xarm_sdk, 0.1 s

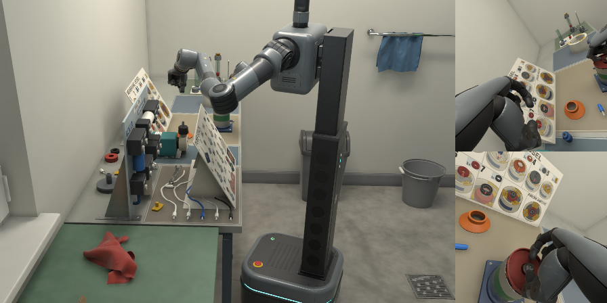R 465 -178 128, 3 0 -100, 99 -14 3, 10, tips 17 28 107, 26 64 109, 6 44 74, -13 40 66. L 540 137 284, 12 -10 -99, -75 65 -15, 11, tips 17 -27 108, 26 -66 110, 6 -43 75, -13 -40 66. Base. Camera -446 2035 949, 34 -85 -41, -93 -37 1
right.set_servo_cartesian([465.3, -178.3, 127.8, 178.4, -0.2, 82.0])
right.set_gripper_position(86)
right.move_thumb(16.9, 28.0, 107.5)
right.move_index(25.5, 64.3, 109.0)
right.move_middle(5.6, 44.0, 74.3)
right.move_ring(-13.1, 39.9, 66.1)
left.set_servo_cartesian([539.9, 136.9, 284.1, -171.2, 0.3, -130.8])
left.set_gripper_position(101)
left.move_thumb(17.3, -26.9, 107.8)
left.move_index(25.7, -66.1, 109.6)
left.move_middle(5.6, -43.5, 74.7)
left.move_ring(-13.1, -40.4, 66.3)
base.move(0.0, 0.0, 0.0)

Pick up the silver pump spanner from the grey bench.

right.set_servo_cartesian([466.0, -178.2, 127.3, 178.4, -0.6, 108.6])
right.set_gripper_position(88)
right.move_thumb(16.9, 28.1, 107.5)
right.move_index(25.5, 64.9, 109.4)
right.move_middle(5.6, 44.1, 74.2)
right.move_ring(-13.1, 40.0, 66.4)
left.set_servo_cartesian([539.7, 136.5, 284.2, -171.2, 0.4, -130.8])
left.set_gripper_position(102)
left.move_thumb(17.4, -27.0, 107.8)
left.move_index(26.1, -66.2, 109.5)
left.move_middle(5.6, -43.5, 74.9)
left.move_ring(-13.3, -40.2, 65.6)
